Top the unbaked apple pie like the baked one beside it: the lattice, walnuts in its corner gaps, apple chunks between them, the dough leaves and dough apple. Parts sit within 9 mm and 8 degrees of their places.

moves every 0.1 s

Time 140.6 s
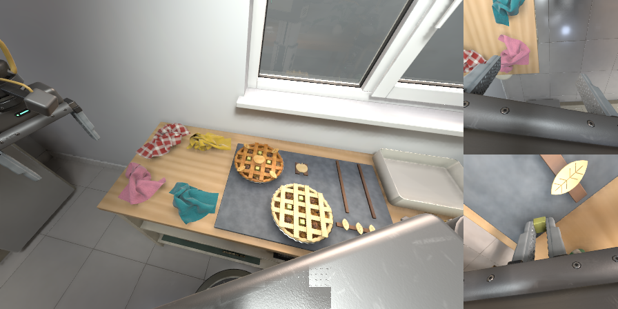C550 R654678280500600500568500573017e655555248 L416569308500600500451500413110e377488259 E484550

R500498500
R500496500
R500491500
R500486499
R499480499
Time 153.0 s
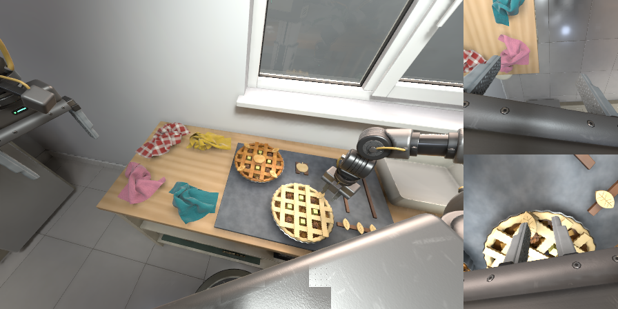C550 R600662329500600500561500421032e642559301 L416568308500600500451500413110e378487258 E484550

R544497467500478500500
R546499465500476500500
R546500464500476500500
R545500466500476500500
R543502468500477500500
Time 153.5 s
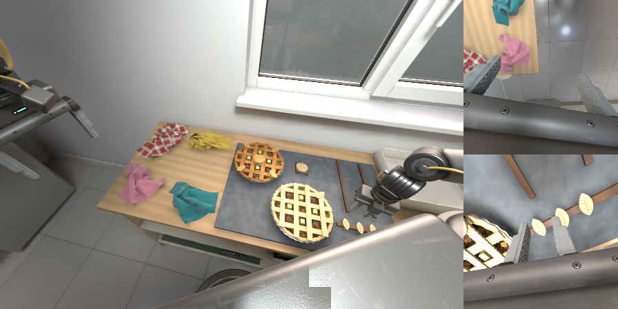C550 R623661312500600500588500453032e653552275 L416568308500600500451500413110e377487258 E484550

R538504472500480500500e508490464
R530506478500485500500e505494474
R521508484500489500500e503498484
R512508492500494500500
R505507497500497500500
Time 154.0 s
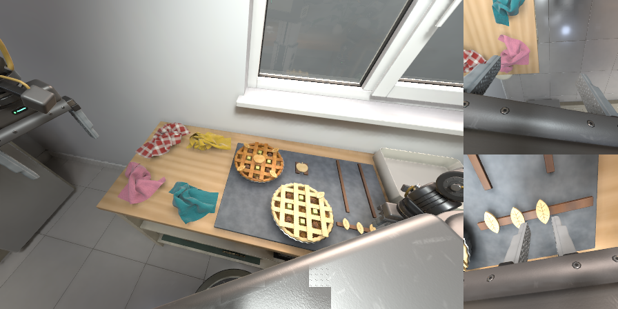C550 R637664301500600500597500476032e655549264 L416568308500600500451500413110e377487259 E484550

hold
hold
R500500499
hold
R500501500
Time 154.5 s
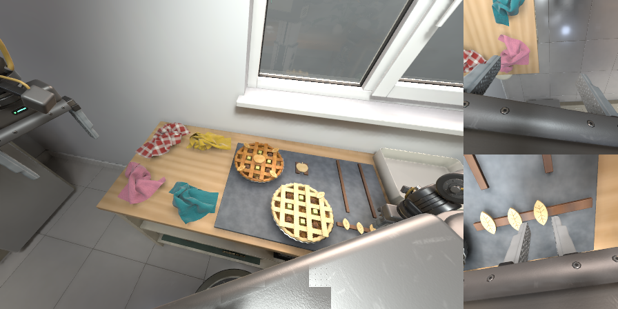C550 R638666301500600500597500477032e655550264 L416568308500600500451500413110e377487258 E484550

R500506500
R500513500
R500519500
R500521500
R500518500
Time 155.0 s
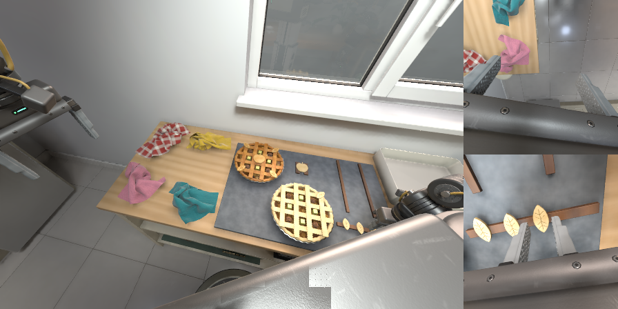C550 R638673301500600500597500477032e654552270 L416568308500600500451500413110e377487258 E484550

R500512500500500500497
R500507500
R499504500
hold
hold
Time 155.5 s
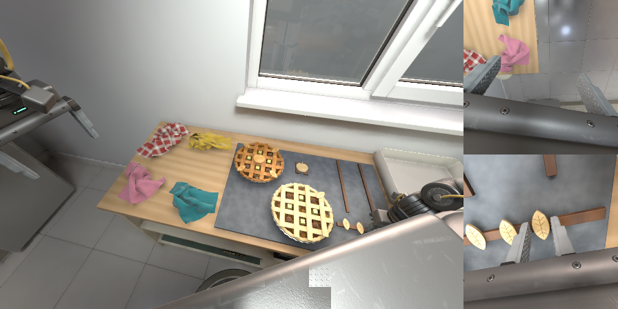C550 R638677301500600500597500477029e653553273 L416568308500600500451500413110e377487258 E484550

R500500500500500500497
hold
R499500500500500500497
hold
R500500500500500500497
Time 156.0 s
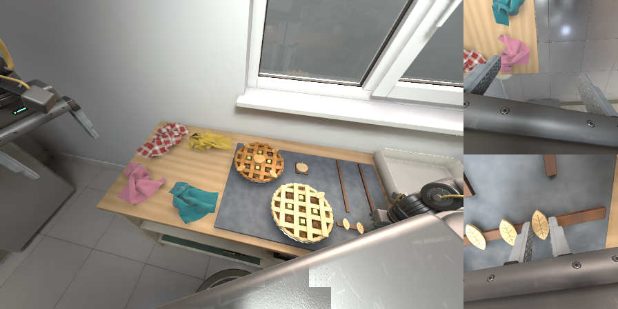C550 R637677301500600500597500477024e653553273 L416568308500600500451500413110e377487258 E484550

R500500500
hold
R500498500500500500497
R500494500
R500486499
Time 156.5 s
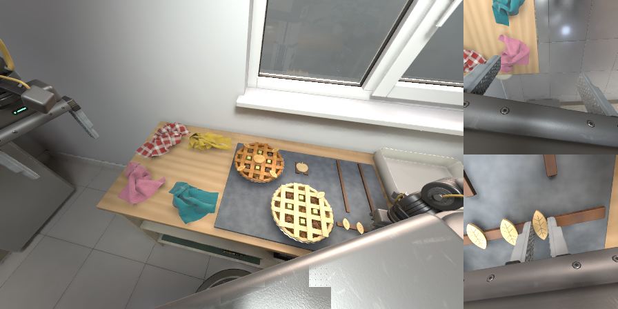C550 R637676301500600500597500477021e653553272 L416568308500600500451500413110e377487258 E484550

R500479499501500500497
R500478500
R500483500500500500500
R500491500
hold
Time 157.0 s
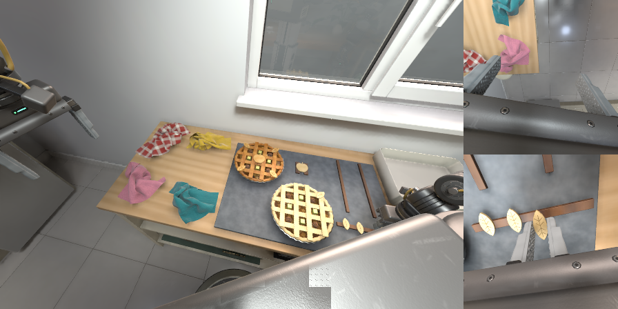C550 R638667301500600501597500477019e655549265 L416568308500600500451500413110e377487259 E484550

hold
R500500500
R500499500
R498495500
R495491500500498500500
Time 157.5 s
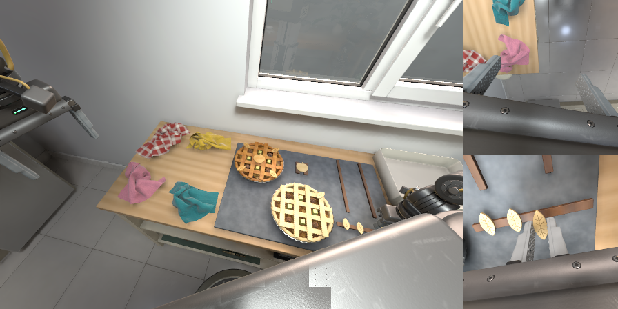C550 R637666301500600500597500477019e655549265 L416568308500600500451500413110e377487258 E484550

R485489499500494500500
R474489498500489500500
R460491497500483500500
R450495496500478500500
R444498496499476500500
